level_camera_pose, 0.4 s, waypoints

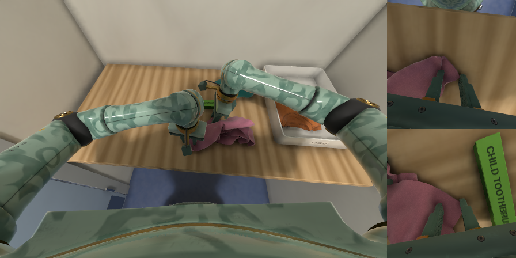R 86 470 323, -18 98 -7, 9 8 99, 32. L -16 470 223, 2 100 5, -98 1 21, 29. Base. Camera 488, 0 86 50, 100 0 0
R521617331482598493509508599032 L496617306502600505402501521029 B500500500

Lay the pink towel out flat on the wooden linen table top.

R521618330483598493509508599022 L497618305501600505402500521019
